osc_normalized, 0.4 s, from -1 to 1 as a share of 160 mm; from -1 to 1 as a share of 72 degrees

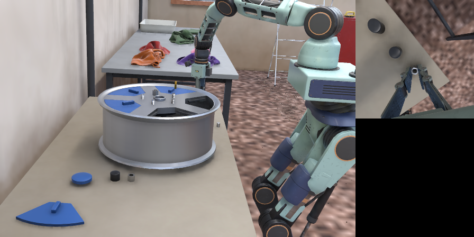R 420 -472 27, -1 -1 -100, -38 -93 1, 18. Base. Camera 432 1375 567, 4 -94 -33, -100 -6 5

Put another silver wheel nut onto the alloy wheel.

[0.000, 0.000, 0.120, -0.001, 0.000, 0.007, 1.00, 0.000, 0.000, 0.000]
